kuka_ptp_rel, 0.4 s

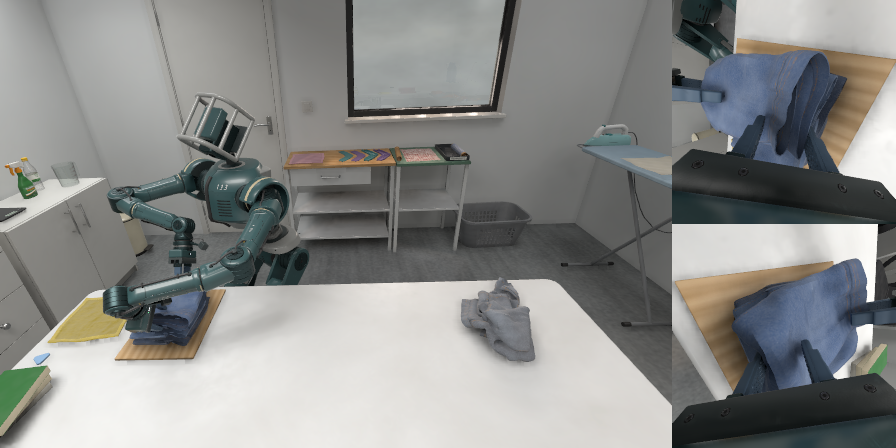R joints 90 12 -103 123 -132 69 -9, 359 84 92, 43 37 -82, 63 52 57, 47. L joints 78 36 -81 66 114 -100 -19, 487 194 95, -44 -37 -82, 62 53 -58, 52. Torso joints 293. Base. Camera 702 1129 803, -66 -59 -46, -65 76 -4

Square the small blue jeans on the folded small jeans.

R: PTP_REL {A1 0.14, A2 1.39, A3 -0.05, A4 3.75, A5 -0.83, A6 1.67, A7 1.86}
R: GRIP(63.6)
L: PTP_REL {A1 0.69, A2 -1.63, A3 0.10, A4 -5.52, A5 -0.59, A6 -2.09, A7 -3.32}
L: GRIP(63.2)
